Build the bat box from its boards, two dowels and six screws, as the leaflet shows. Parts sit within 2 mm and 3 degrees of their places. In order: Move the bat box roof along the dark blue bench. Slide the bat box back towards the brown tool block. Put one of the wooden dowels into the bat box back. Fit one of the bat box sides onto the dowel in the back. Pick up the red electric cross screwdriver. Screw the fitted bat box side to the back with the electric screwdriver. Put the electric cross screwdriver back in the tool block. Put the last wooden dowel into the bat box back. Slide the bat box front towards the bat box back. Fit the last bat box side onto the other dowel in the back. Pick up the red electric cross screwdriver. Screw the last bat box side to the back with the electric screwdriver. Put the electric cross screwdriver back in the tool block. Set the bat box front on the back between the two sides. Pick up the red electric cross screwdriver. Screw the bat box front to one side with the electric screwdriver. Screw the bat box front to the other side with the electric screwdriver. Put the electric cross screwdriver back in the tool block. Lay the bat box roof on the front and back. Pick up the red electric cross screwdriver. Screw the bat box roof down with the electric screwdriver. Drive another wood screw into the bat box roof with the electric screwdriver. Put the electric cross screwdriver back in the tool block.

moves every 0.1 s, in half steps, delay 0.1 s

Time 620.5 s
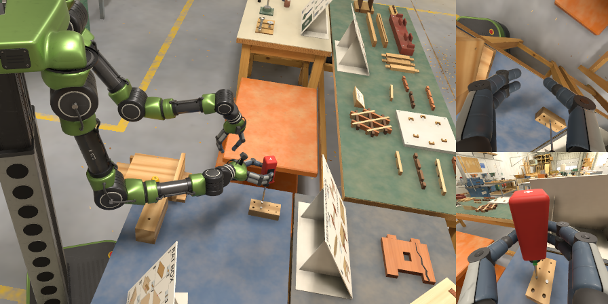C539 R562778568596516521522498402035t500474644i512527646m488526646e429760514 L527792616486599497594514531036t500527645i512474646m488474647e432746614

hold
R497506500
hold
hold
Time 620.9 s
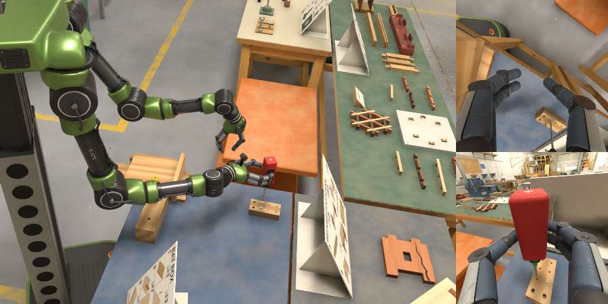C539 R562778568597515521522498402035t500474644i512527646m488526646e430760514 L527792616486599497594514531036t500527645i512474646m488474647e432746614

hold
hold
R496502499
hold
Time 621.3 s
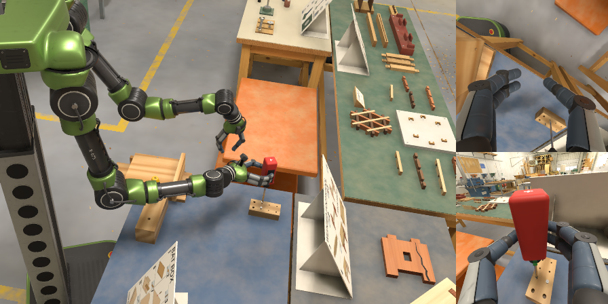C539 R562779568596515521522498402035t500474644i512527646m488526646e430760514 L527792616486599497594514531036t500527645i512474646m488474647e432746614

hold
hold
R497500500 L488498498501498498500t500501500
R497494500 L475496495500496497500t500497500i500502500m500503500
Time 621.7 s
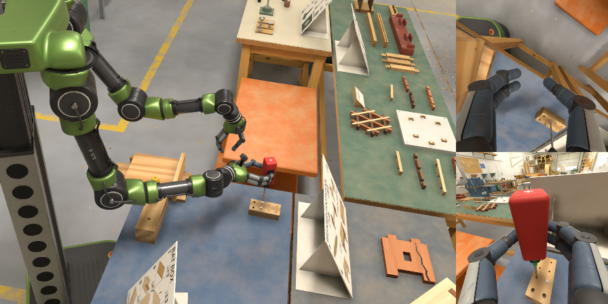C539 R562779568596515521522498402035t500474644i512527646m488526646e430760514 L527792616486599497594514531036t500527645i512474646m488474647e432746614

R497484500 L452494488501492496500t500499500i500501500m500501500
R496472499 L430492480501490496500t500495499i500503499m500504499
R497454500 L405492472501486496500t500500501i500499500m500499500
R496442499 L386490464501486498500
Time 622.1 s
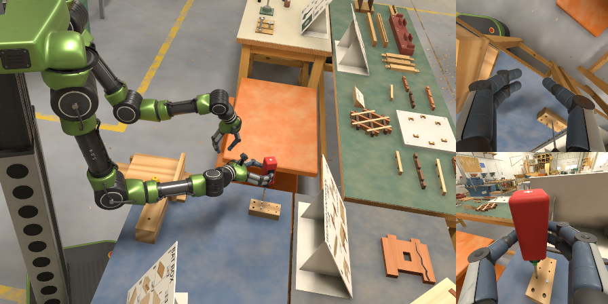C539 R562777568596516521522498402035t500474644i512527646m488526646e429760514 L520791614488599497593512535031t500524645i512476646m488477646e423751613

R494438500500502506500 L375490459500486500500t500502501
R494440500502500510500t500530488 L370490455500486500500t500501500
R490456502503500521500 L369492454500486500500
R489474501505500531500 L370494453501484498500
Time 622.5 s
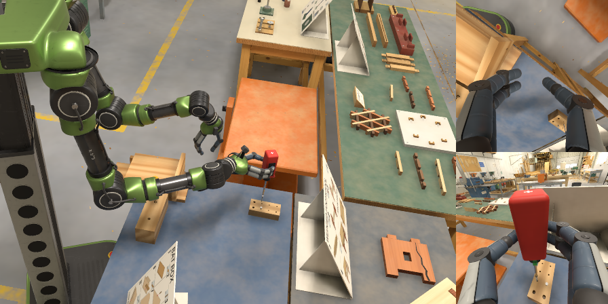C539 R562768568596519521522500402035t500474644i512527646m488526646e429760514 L500789607490599497590510542034t500526646i512475646m488475646e405758611

R483496499506500539500 L370496453504482495500
R480514496505500546500 L371502454504478493500
R477532493504500548500 L372512457505476491500
R475542492503502549500 L375524459505476488500
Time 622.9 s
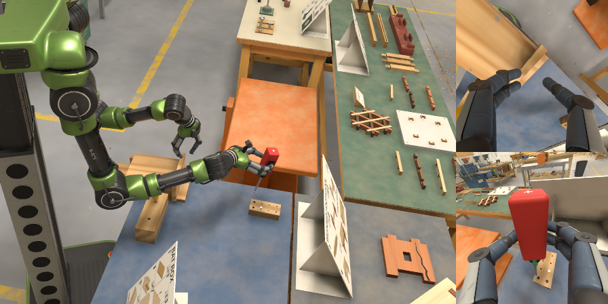C539 R559768568589539522521507403035t500474644i512526646m488526646e431760515 L480789599494600498585506552034t500526646i512475646m488475646e387762613

R472552492501502551500 L391534465503480490500
R472554492501500551500 L408538472504484493500
R470558493503500552500 L435534481501490496500
R467560493504500551500 L455528488501494498500
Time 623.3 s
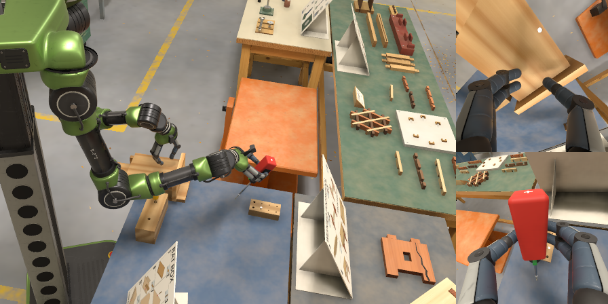C539 R555777567575562523518514403035t500474644i512526646m488526646e434759515 L463794594500600500579500561034t500526646i512475646m488475646e372761618

R464562493504500551500 L475516492
R461560496505500549500
R460558498507500551500 L494502498
R459556499507500551500
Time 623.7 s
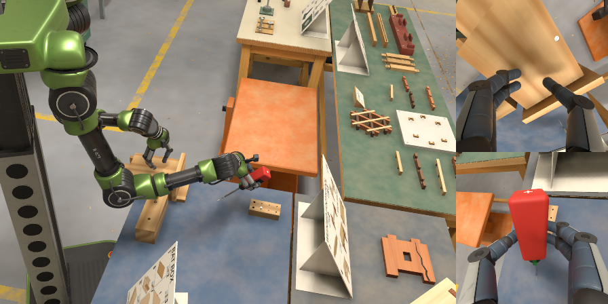C539 R549788566555580524513521403035t500474644i512526646m488526646e438758515 L459797592500600500578500562034t500526646i512475646m488475646e370761620

R460554500509500552500
R460556500509500552500
R462556502510502550500
R463556503508502549500
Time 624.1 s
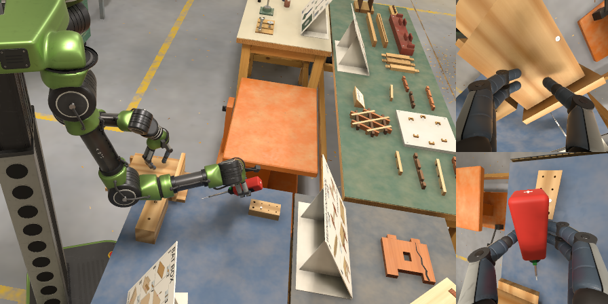C539 R542798566530591528506528404035t500474644i512526646m488526646e443757516 L459797592500600500578500562034t500526646i512475646m488475646e370761620

R466556503508502549500
R470558501508500549500
R470556498508500546500
R469550497509500539500
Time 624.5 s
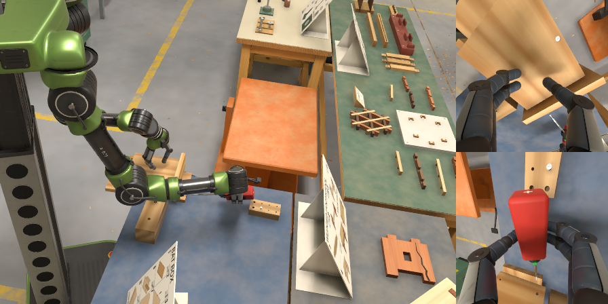C539 R537808566504595532497532405035t500474644i512526646m488526646e450754516 L459797592500600500578500562034t500526646i512475646m488475646e370761620

R467536498505500528500
R464524499503500518500
R470512501502500510500
R476504501
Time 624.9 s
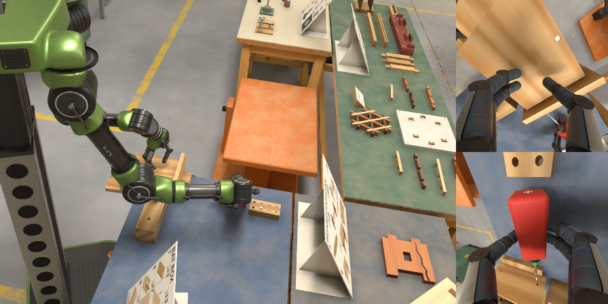C539 R531814566489593535491534406035t500474644i512526646m488526646e451753516 L459797592500600500578500562034t500526646i512475646m488475646e370761620

hold
hold
hold
hold
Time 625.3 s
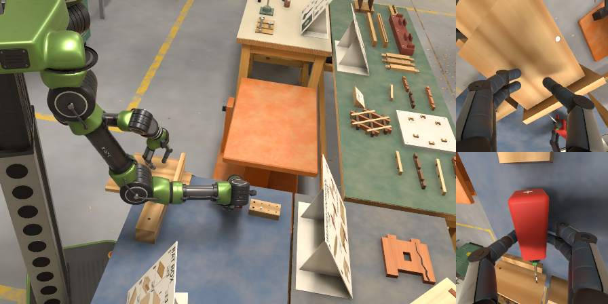C539 R529815566488593536491535407035t500474644i512526646m488526646e450754516 L459797592500600500578500562034t500526646i512475646m488475646e370761620

hold
R497496500
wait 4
L497500500
hold
hold
L498506499
L498512499
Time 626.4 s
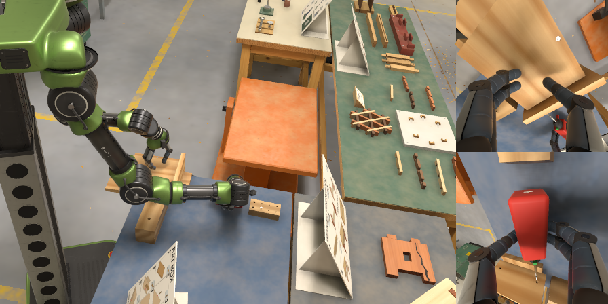C539 R529815566488593536491535407035t500474644i512526646m488526646e450754516 L459797592500600500578500562034t500526646i512475646m488475646e370761620

L497520500
L497526500500498500500
L497528500
L497530500
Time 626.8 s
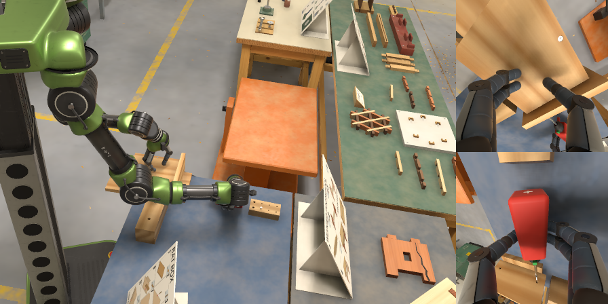C539 R529815566488593536491535407035t500474644i512526646m488526646e450754516 L459801592500600500578500563034t500526646i512475646m488475646e369761620

L499528502
L499526502
L497528500
L497534500m500501501
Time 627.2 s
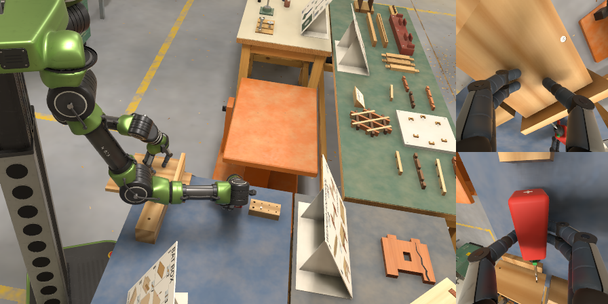C539 R529815566488593536491535407035t500474644i512526646m488526646e450754516 L459803592501600500578499563034t500526645i512475646m488475646e369761620

L497536500t500498500i500501501m500501501
L497538500t500493499i500504500m500505500
Lt500487497i500509499m500509499
Lt500483495i500512498m500513498
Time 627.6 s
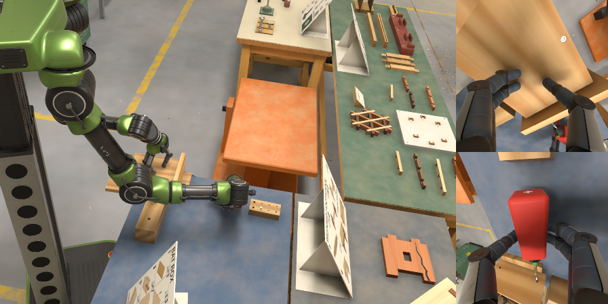C539 R529815566488593536491535407035t500474644i512526646m488526646e451754516 L459803592501600500578499563031t500524644i512475645m488475645e369761620

Lt500484495i500512498m500512498
Lt500493498
Lt500503502i500503502m500503502
Lt500508503i500499503m500499503
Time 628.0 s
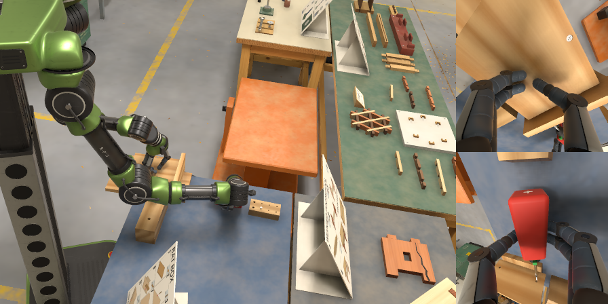C539 R529815566488593536491535407035t500474644i512526646m488526646e450754516 L458804591499600499578501563009t500509640i512484642m488483642e369761620

Lt500510504i500496504m500497504
Lt500512505i500495504m500496504
Lt500512505i500495504m500495504
L502530507i500494504m500495504
Lt500512505m500495504
Rt500530488m500470487
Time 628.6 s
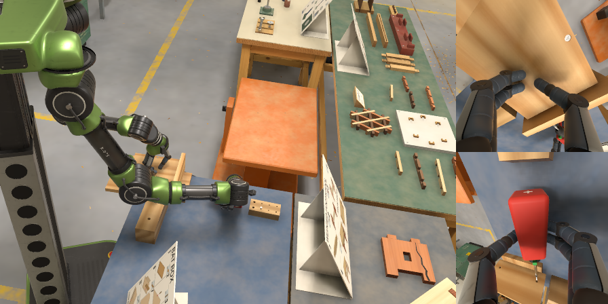C539 R529815566488593536491535407035t500474644i512526646m488526646e451754516 L459804592500600499578501563014t500513641i512481643m488481643e369761620

L500532506t500512505i500494504m500495504
L500536506t500512504
L500538506
Lt500512504
R502500501 Lt500512504
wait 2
Lm500495503
hold
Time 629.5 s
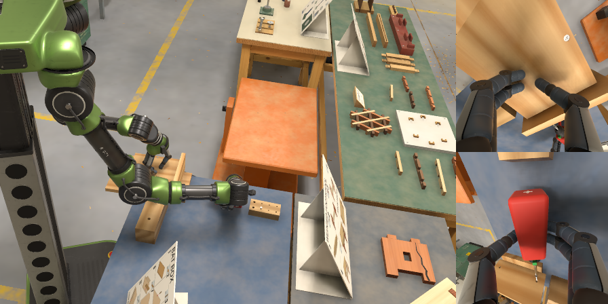C539 R529815566488593536491535407035t500474644i512526646m488526646e450754516 L459804592500600499578501563015t500513641i512481643m488481643e369761620

hold
R500500503499498502500
R499502504
R497502503500498503500
R497504503
hold
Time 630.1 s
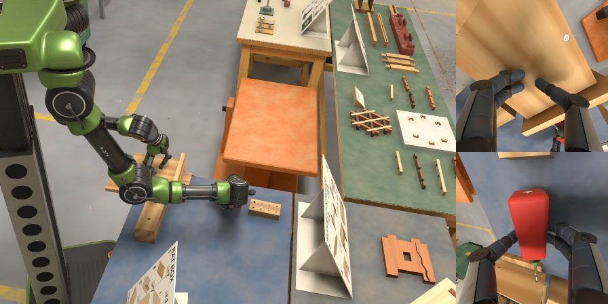C539 R528815566487593536491535407035t500474644i512526646m488526646e451754516 L459804592500600499578501563015t500513641i512481643m488481643e370761620

hold
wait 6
R503500503
R506502502
R507502504
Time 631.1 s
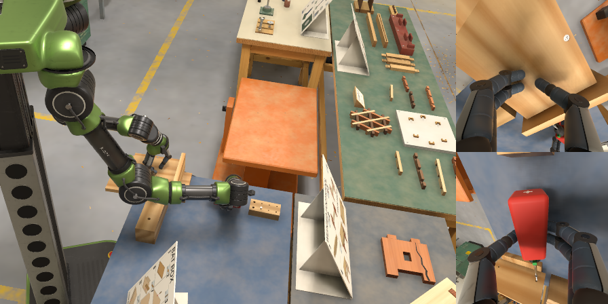C539 R528815566487592536491535407035t500474644i512526646m488526646e451754516 L459804592500600499578501563015t500513641i512481643m488481643e370761620

hold
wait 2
R502500501
R499498502
hold
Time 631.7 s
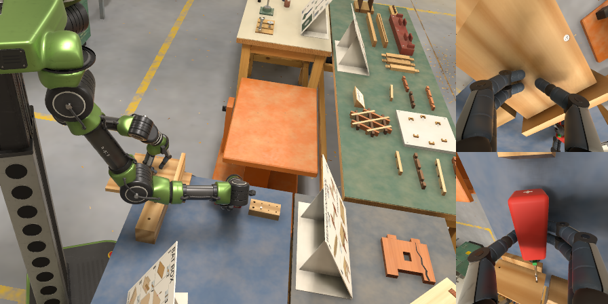C539 R528815567487592536491535407035t500474644i512526646m488526646e451753516 L459804592500600499578501563015t500513641i512481643m488481643e370761620

hold
hold
hold
hold
L499538504
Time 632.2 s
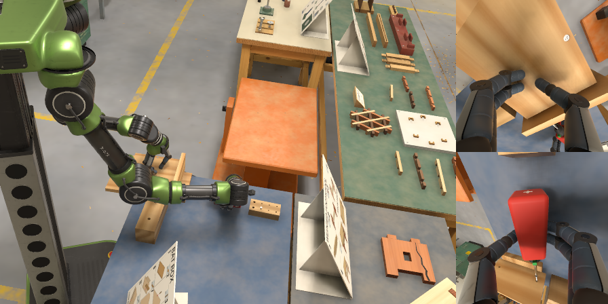C539 R528815567487592536491535407035t500474644i512526646m488526646e451754516 L459804592500600499578500563015t500513641i512481643m488481643e370761620

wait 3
R502500501
R499500502
R496500502
R493500502
R492500501
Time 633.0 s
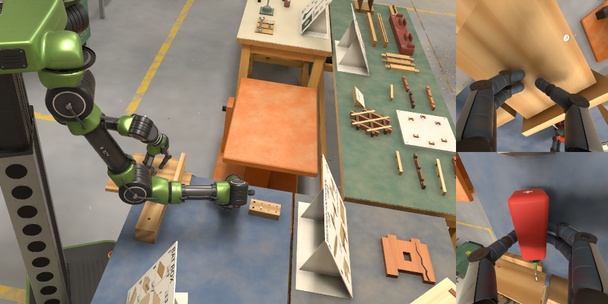C539 R527815567487592536491535407035t500474644i512526646m488526646e450754516 L459804592500600499578500563015t500513641i512481643m488481643e370761620

R493500502
R496500502
hold
hold
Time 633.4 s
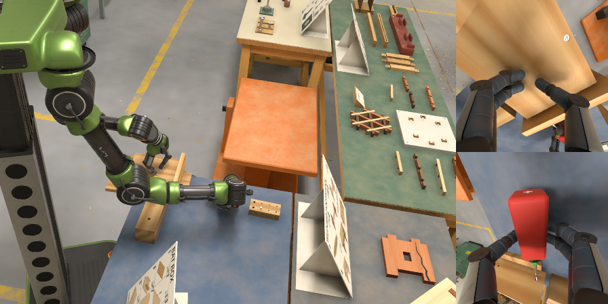C539 R526815567487592536491535407035t500474644i512526646m488526646e449755516 L459804592500600499578500563015t500513641i512481643m488481643e370761620

R502500501
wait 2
R499500502
R497500503
R493500502t500530489i500472488
R490500502
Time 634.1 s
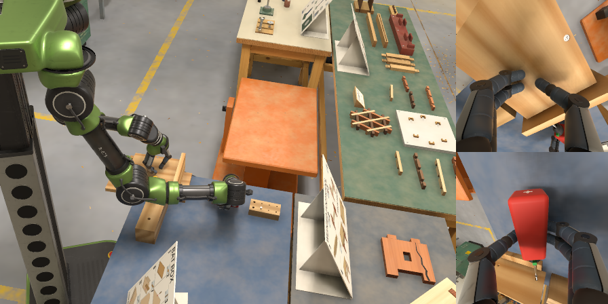C539 R525815567487592536491535407035t500474644i512526646m488526646e448755516 L459804592500600499578500563015t500513641i512481643m488481643e370761620

R487500502
R489500504
Rt500532487i500474490m500472488
R497500503
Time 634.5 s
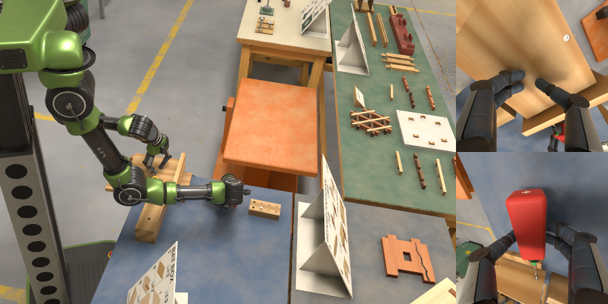C539 R523815567487592536491535407035t500472645i512525645m488525645e446756515 L459804592500600499578500563015t500513641i512481643m488481643e370761620

hold
hold
hold
R502500501
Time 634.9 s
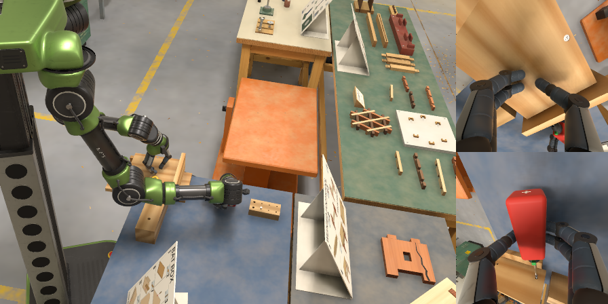C539 R523815567487592536491535407035t500472645i512525645m488525645e445756515 L459804592500600499578500563015t500513641i512481643m488481643e370761620

R499502502
hold
R496502502
R496500502
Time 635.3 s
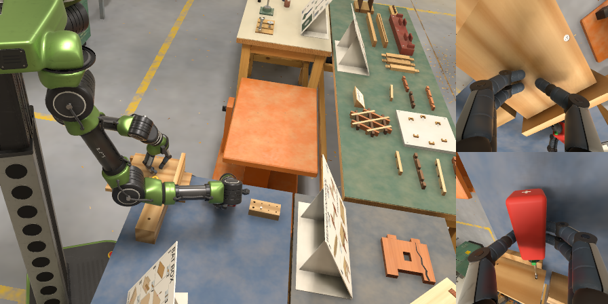C539 R522815567487592536491535407035t500472645i512525645m488525645e445756515 L459804592500600499578500563015t500513641i512481643m488481643e369761620

hold
hold
R496502502
hold
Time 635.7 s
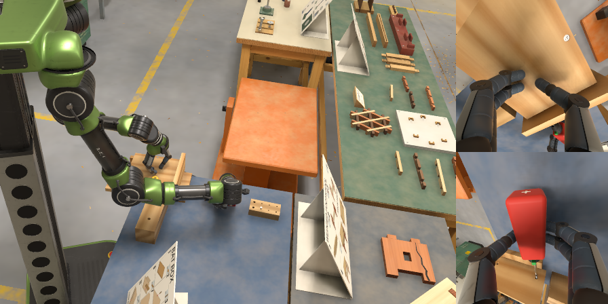C539 R522815567487592536491535407035t500472645i512525645m488525645e445756515 L459804592500600499578500563015t500513641i512481643m488481643e369761620

hold
hold
R493502502
hold
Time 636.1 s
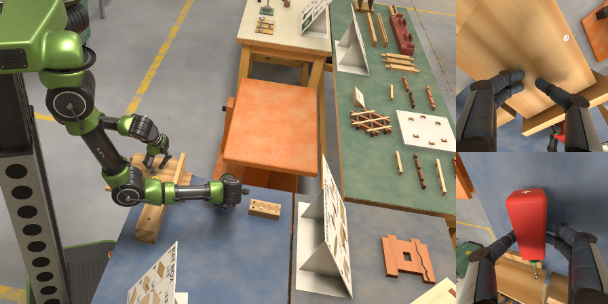C539 R522815567487592536491535407035t500472645i512525645m488525645e445756515 L459804592500600499578501563015t500513641i512481643m488481643e369761620

hold
hold
hold
hold
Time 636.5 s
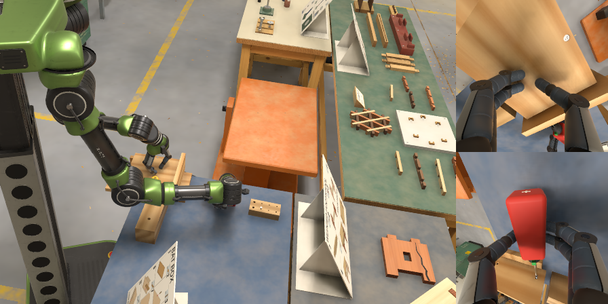C539 R522815567488592536491535407035t500472645i512525645m488525645e444756515 L459804592500600499578501563015t500513641i512481643m488481643e369761620

hold
hold
R492504504
hold
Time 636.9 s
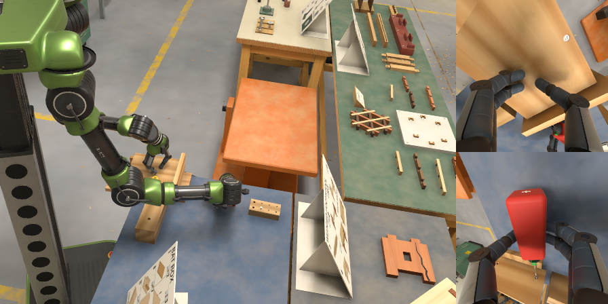C539 R522815567488592536491535407035t500472645i512525645m488525645e444756515 L459804592500600499578501563015t500513641i512481643m488481643e369761620

hold
hold
R490502502
hold
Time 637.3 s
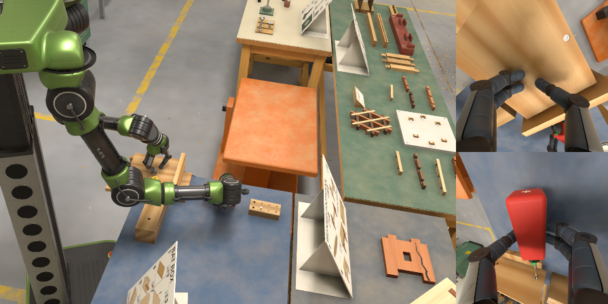C539 R522815567488592536492535407035t500472645i512525645m488525645e444756515 L459804592500600499578501563015t500513641i512481643m488481643e369761620

hold
hold
hold
hold
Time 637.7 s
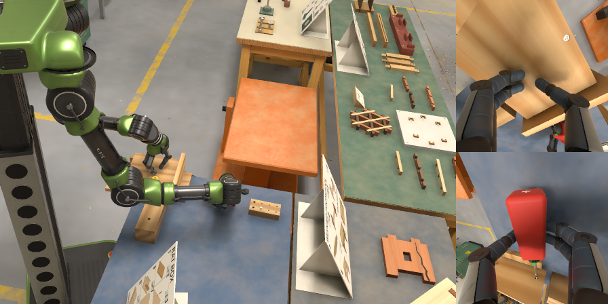C539 R522815567488592536491535407035t500472645i512525645m488525645e444756515 L459804592500600499578501563015t500513641i512481643m488481643e369761620

hold
R490504502t500533486i500474491m500473489
hold
R489502504
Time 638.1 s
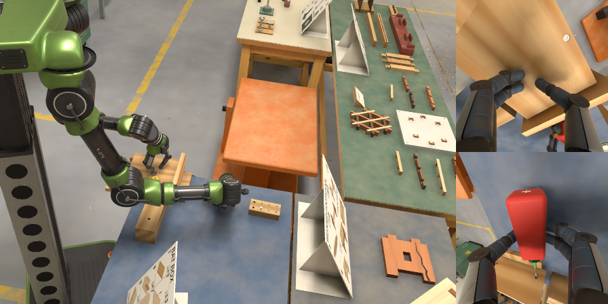C539 R522815567488592536491535407035t500473645i512525645m488525645e444756515 L459804592500600499578501563015t500513641i512481643m488481643e369761620

hold
R489502504
hold
hold
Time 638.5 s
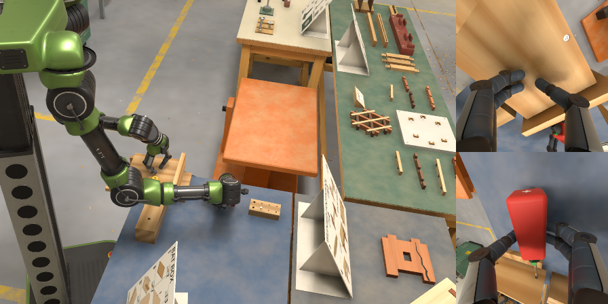C539 R522815567488592536491535407035t500473645i512525645m488525645e443757515 L459804592500600499578501563015t500513641i512481643m488480643e369761620

hold
hold
R489502504
hold
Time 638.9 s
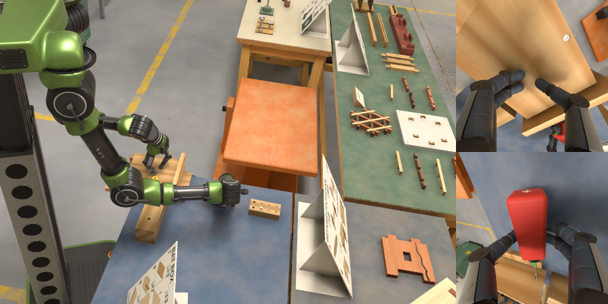C539 R522815567488592536491535407035t500473645i512525645m488525645e443757515 L459804592500600499578501563015t500513641i512481643m488481643e369761620

hold
R489504504
hold
R487504502
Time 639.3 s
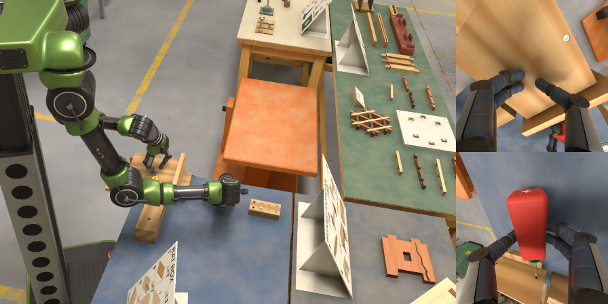C539 R521815567488592536492535407035t500473645i512525645m488525645e443757515 L459804592500600499578501563015t500513641i512481643m488480643e369761620

hold
hold
hold
hold
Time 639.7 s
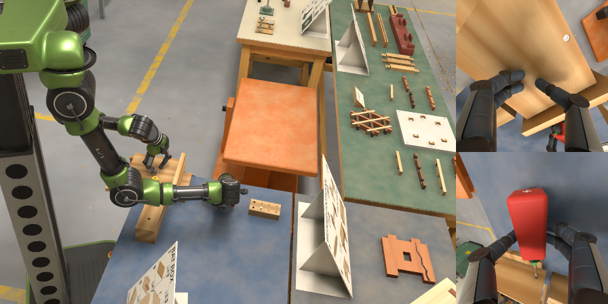C539 R521815567488592536492536407035t500473645i512526645m488525646e443757515 L459804592500600499578501563015t500513641i512481643m488480643e369761620

hold
hold
R489502504
hold
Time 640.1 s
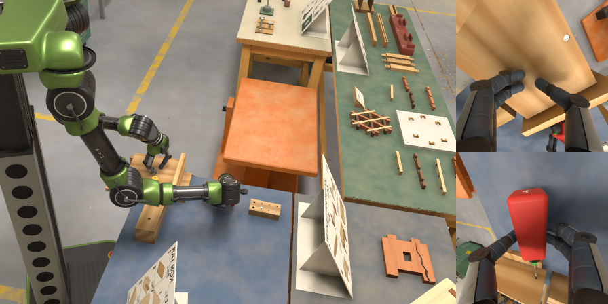C539 R521815567488592536491536407035t500473645i512526645m488525646e443757515 L459804592500600499578501563015t500513641i512481643m488480643e369761620

hold
hold
hold
hold
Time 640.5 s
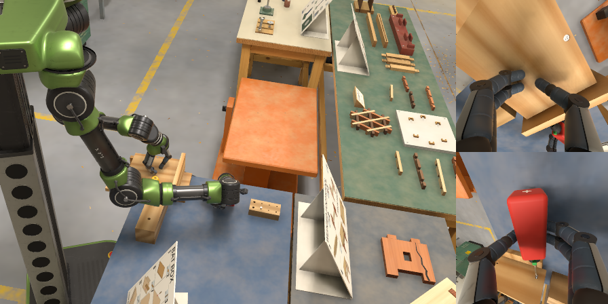C539 R521815567488592536492536407035t500473645i512526645m488525646e443757515 L459804592500600499578501563015t500513641i512481643m488480643e369761620

hold
hold
hold
hold
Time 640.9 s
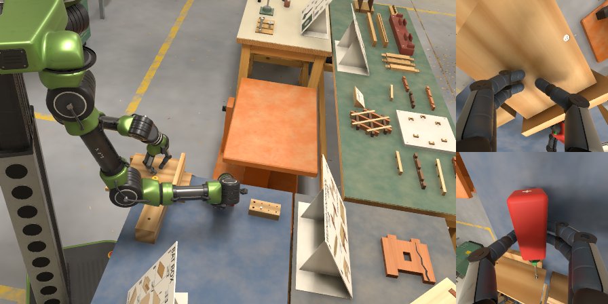C539 R521815567488592536492536407035t500473645i512526645m488525646e443757515 L459804592500600499578501563015t500513641i512481643m488480643e369761620

hold
hold
hold
hold
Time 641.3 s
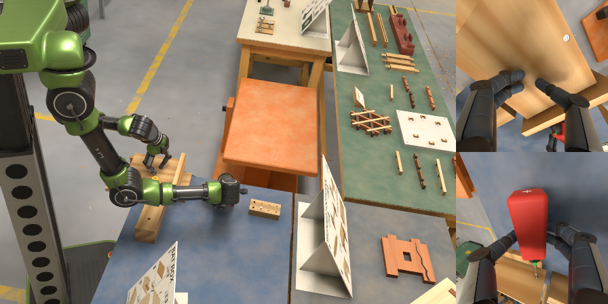C539 R521815567488592536492536407035t500473645i512526646m488525646e443757515 L459804592500600499578501563015t500513641i512481643m488480643e369761620

hold
hold
hold
hold
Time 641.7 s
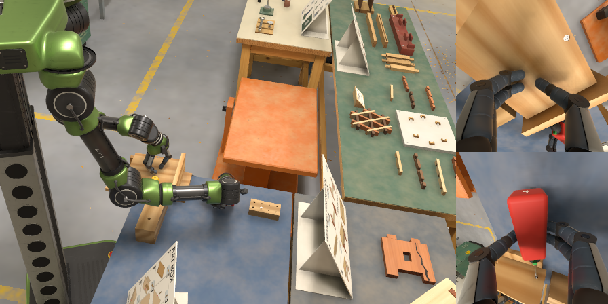C539 R521815567488592536492536407035t500473645i512526646m488525646e443757515 L459804592500600499578501563015t500513641i512481643m488480643e369761620

hold
hold
hold
hold
